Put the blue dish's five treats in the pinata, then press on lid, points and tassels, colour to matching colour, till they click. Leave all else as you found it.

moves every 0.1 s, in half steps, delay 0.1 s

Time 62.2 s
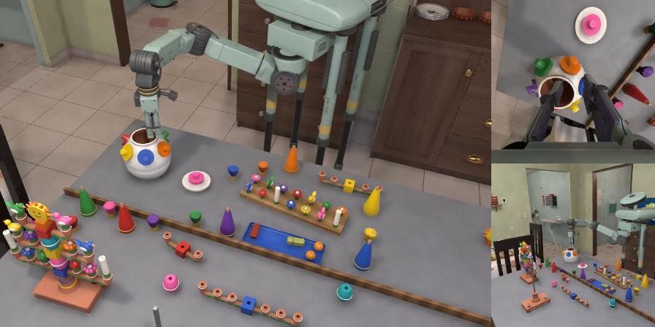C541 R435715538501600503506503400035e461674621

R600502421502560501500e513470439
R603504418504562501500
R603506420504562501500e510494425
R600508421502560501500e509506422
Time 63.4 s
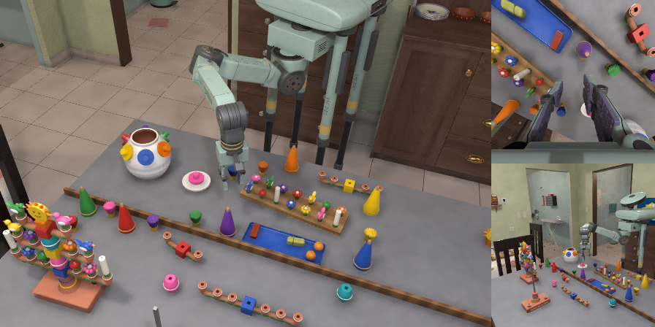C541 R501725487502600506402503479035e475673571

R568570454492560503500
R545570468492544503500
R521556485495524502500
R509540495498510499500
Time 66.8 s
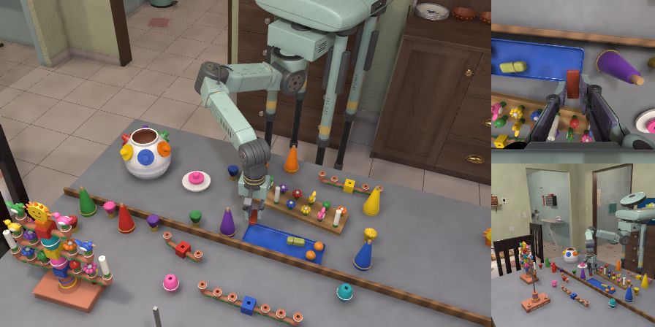C541 R514744480506600504404505526021e479680560

R413444580510496487500
R405454578507498492500
R403462578504498495500
R398464578501496498500
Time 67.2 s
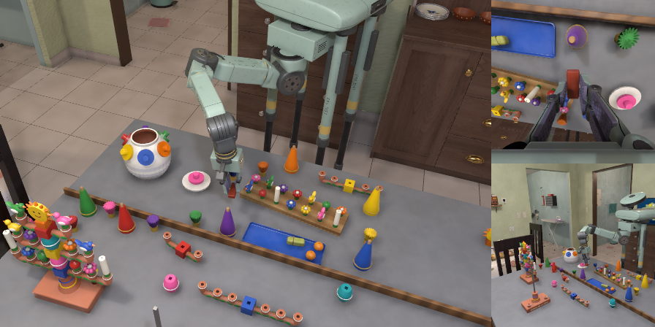C541 R495733496514599510404511524021e470676576

R399468576
R400470574499496502500
R397472575499496504500
R395472577497496503500
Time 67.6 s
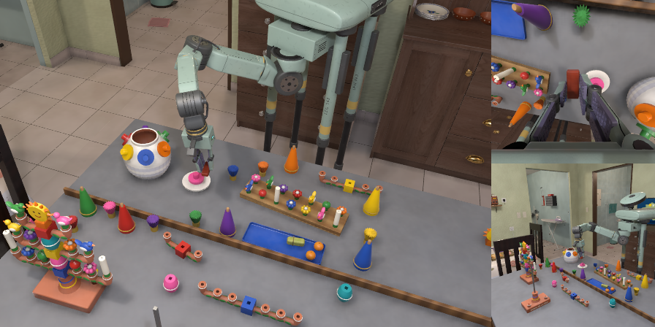C541 R474726512514599509403511522021e464674595

R395472577497498503500
R397474575496498505500
R398476574498496506500
R395476577498496506500
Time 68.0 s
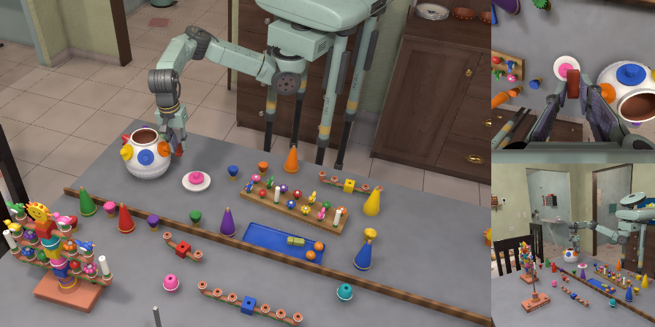C541 R451720529511599506402509519021e462673611

R395478575495498507500
R396482573494498509500
R411494562496496511500
R429508549495496513500
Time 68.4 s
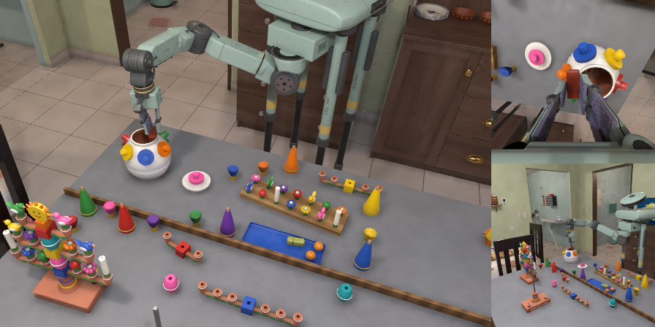C541 R428715545506600502402506517021e462673622

R461520528498498510500
R486526509500500506500
R498520499
hold
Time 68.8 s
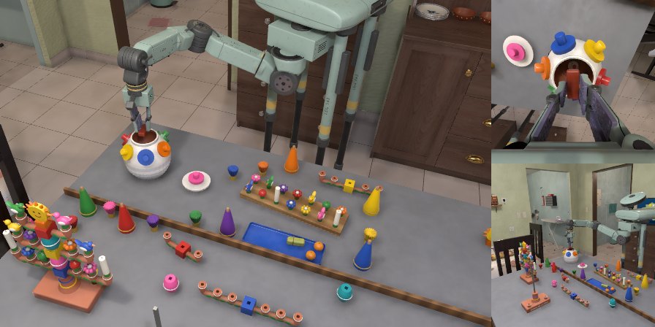C541 R421720550500600501401500515021e462675628

hold
hold
hold
R500520500498500499500
R501542498
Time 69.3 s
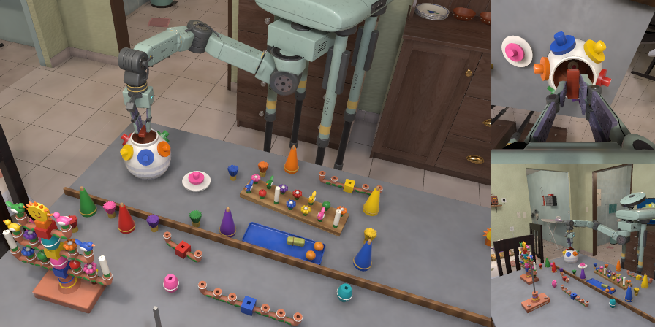C541 R421720550500600500401500515021e462676628

R500564500
R500576500
R500584500
R501580498
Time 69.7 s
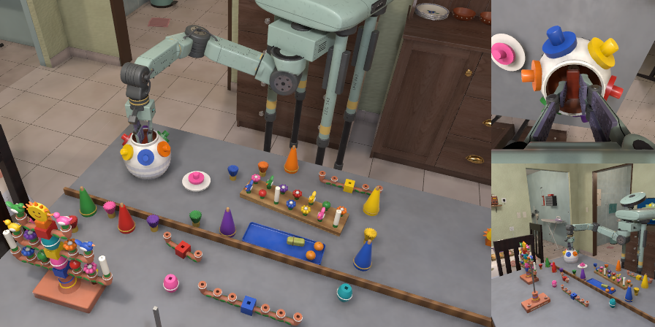C541 R421735550500600500401500515021e460681630

R500562500
R500540500498500499510
R502518501498500499505
hold
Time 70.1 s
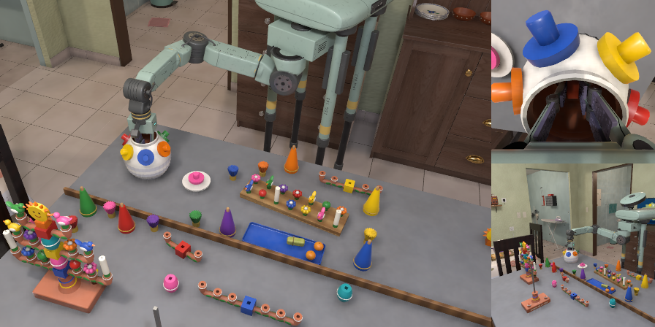C541 R421747549501600499401501516023e459688632

hold
hold
hold
R500480500
R500456500
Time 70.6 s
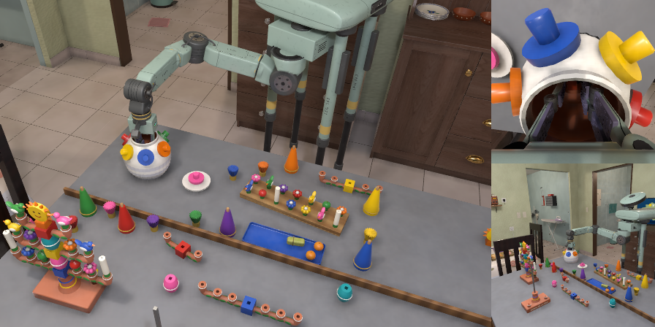C541 R421747550500600499401501516026e459688632

R500430500
R499416502
R500406500
R506408496500502500517
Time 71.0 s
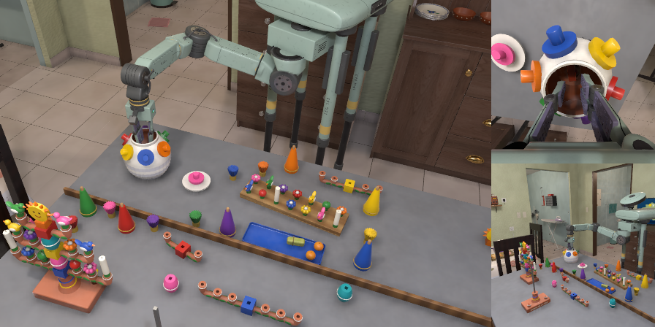C541 R421731550500600499401500516026e460682631

R535428477500506496500
R567454455500510494500
R589482438500508496500
R599498429499506497500
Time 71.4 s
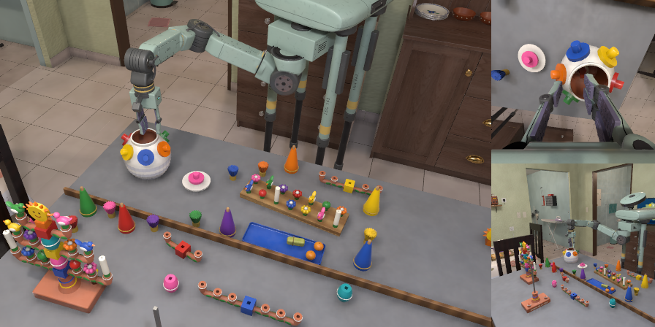C541 R431717543503600499402503521042e462674627

R605506425499504497500
R605510425499504497500
R604512427501504498500
R602512426
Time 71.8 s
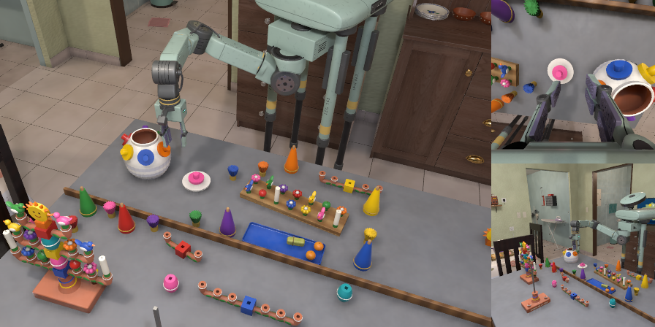C541 R453719527504600498403504524043e462672619

R607512424e498514428
R604512427498502499500e497524426
R604514427
R602514426498502499500
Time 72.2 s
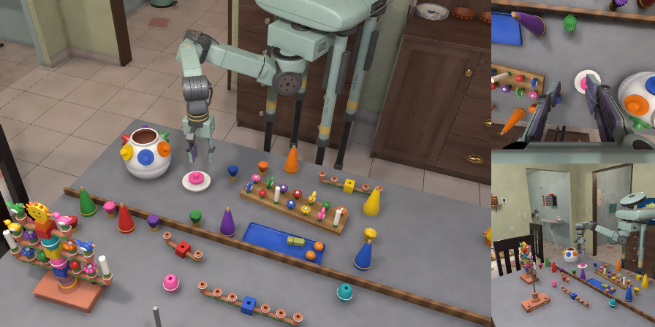C541 R476721511504600498403504525043e463673603

R605514425500502500500
R603514425
R605514425500502500500
R601514428
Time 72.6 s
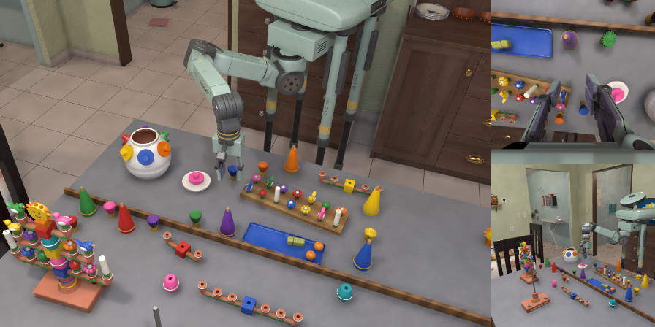C541 R499724495504600499404504526043e468672584

R602514426498502499500
R600516426
R603518425497502501500
R605518425499502502500
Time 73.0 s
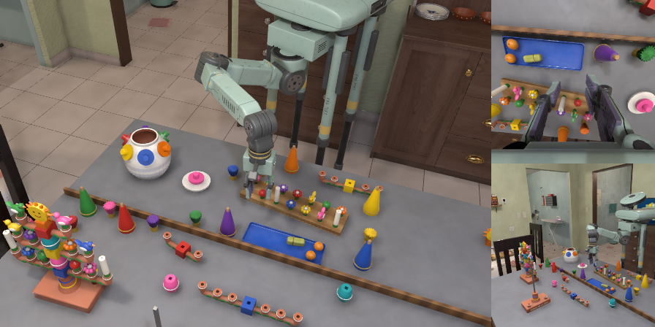C541 R521728479504600499404504528043e479673565

R602518426
R600522426499502502500
R598526425499504502500
R595528428499504502500
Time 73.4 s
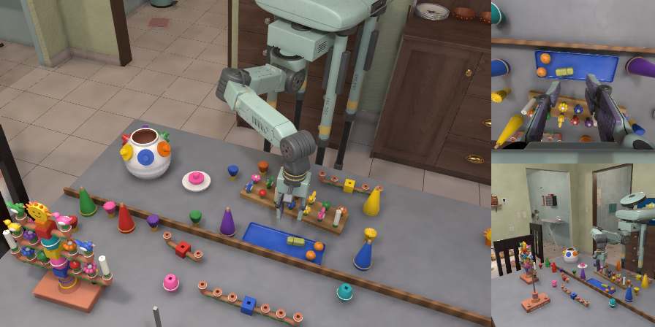C541 R543732464502600500404502529043e497676546

R575540439499504502500
R551550458500504504500
R524548477
R506538490
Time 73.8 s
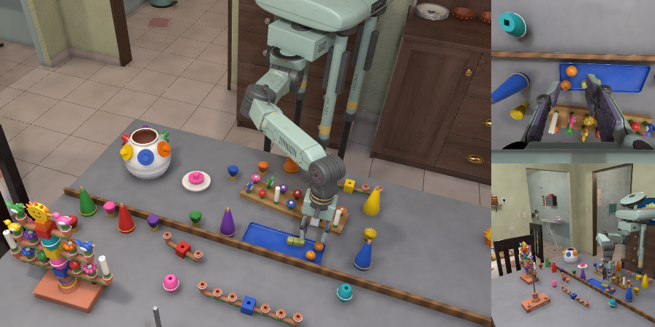C541 R558741453500600501405500532043e516683533

R497520497
hold
R499500502
hold
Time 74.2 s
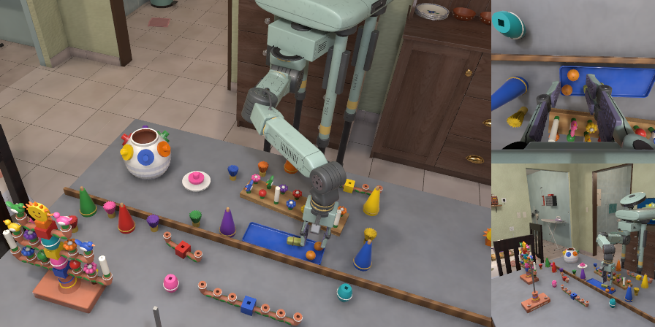C541 R558745452500600501405500532043e517686532

hold
hold
R500522500500502500500
R498546499
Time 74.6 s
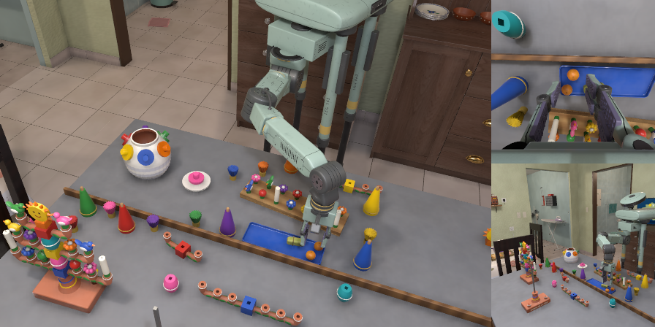C541 R558745452500600500405500532043e517685532

R498562499
R501560498
R500548500
R500532500
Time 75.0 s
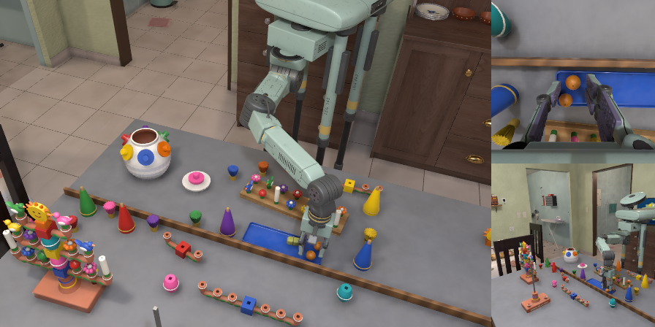C541 R558757452500600501406500533043e516691531

R500514500
R500504500
hold
R500500500498500499481
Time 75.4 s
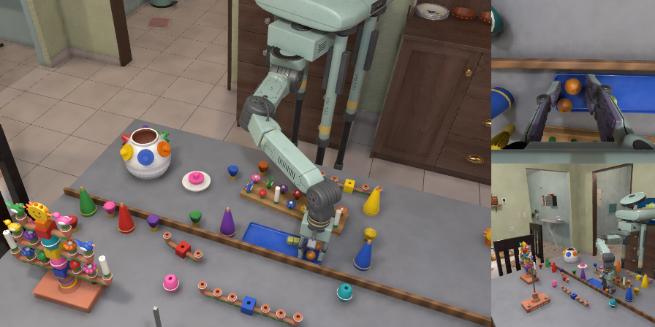C541 R558760452500600501406500533043e515693531

hold
R500498500500500500500
hold
R500500500
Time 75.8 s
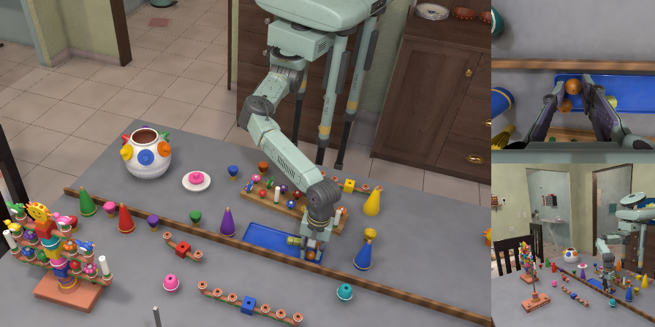C541 R558760452500600500406500533028e515693531

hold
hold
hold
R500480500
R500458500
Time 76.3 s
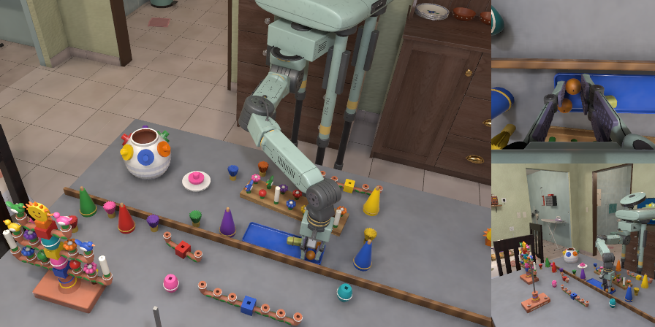C541 R558760452500600500406500533026e515693531

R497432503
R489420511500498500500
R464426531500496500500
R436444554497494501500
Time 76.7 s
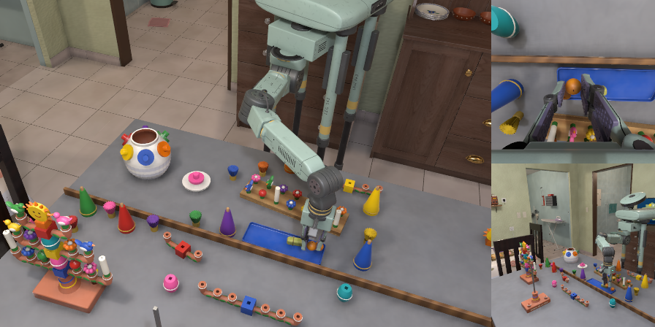C541 R557747453500600500405500532027e514686533

R417454568498492499500
R410454576500492500500
R408456575500494500500
R404460574501494498500e415490578
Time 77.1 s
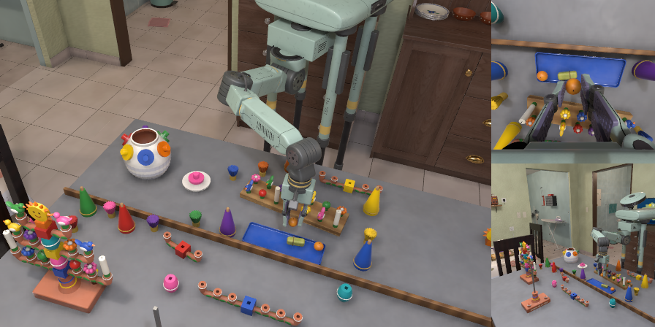C541 R541736466500600497404500527027e496677546

R400462574503494499500e417508579
R400466574503496499500e427504581
R398470574503496499500
R400474573
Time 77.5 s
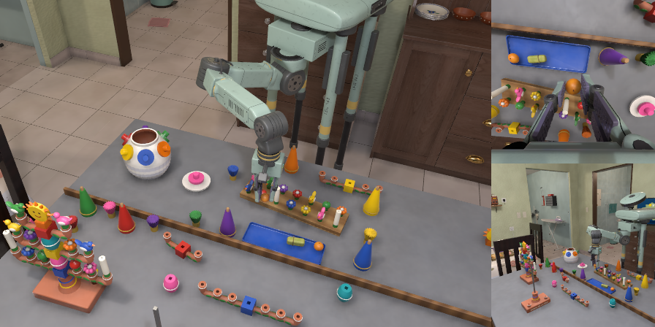C541 R520727482500600497403501524026e478675564

R398478574503496499500
R396478573
R394480572
R394484572503498499500
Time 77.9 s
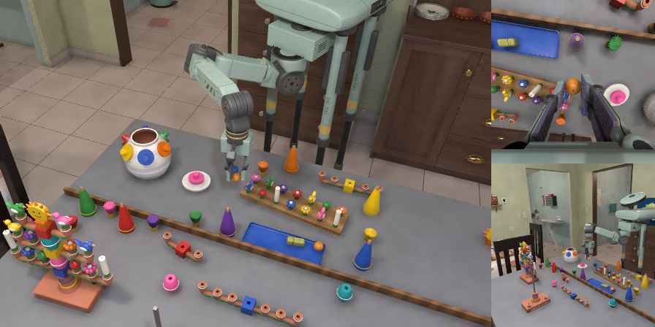C541 R498722498501600497402502521026e467674583

R397486569
R395486570
R395488570502498501500
R395488570e494498571
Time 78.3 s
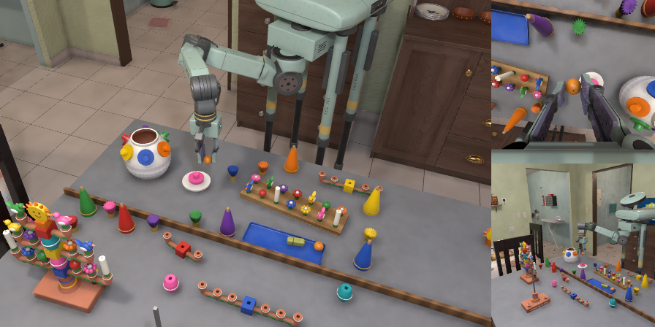C541 R475719513502600498402502520026e462675602

R394488572503498499500e497498568
R397488571
R397492569502498501500
R396492568502498501500
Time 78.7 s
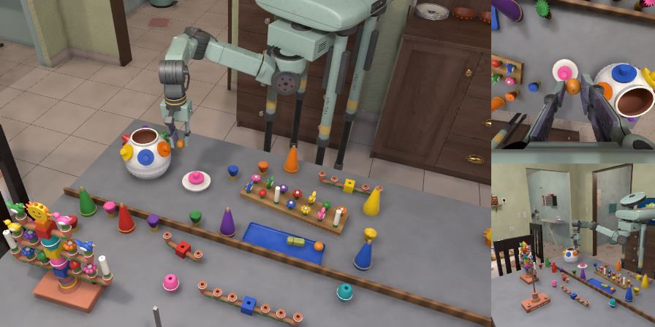C541 R452716528503600499402503519026e461676617

R395492570502498501500
R400496568501498503500
R414506559500496504500
R434518547502496505500
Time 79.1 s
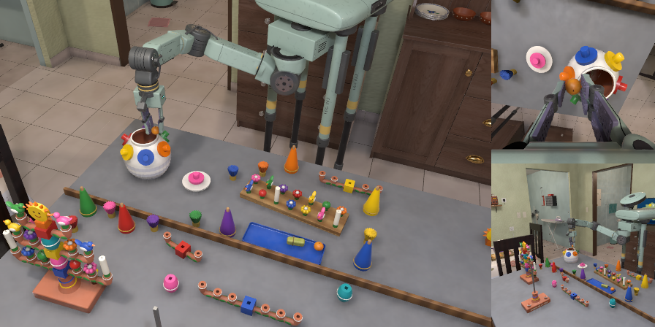C541 R430714543503600499402503517026e461677625

R462526526
R486528507
R500518500
R503508499
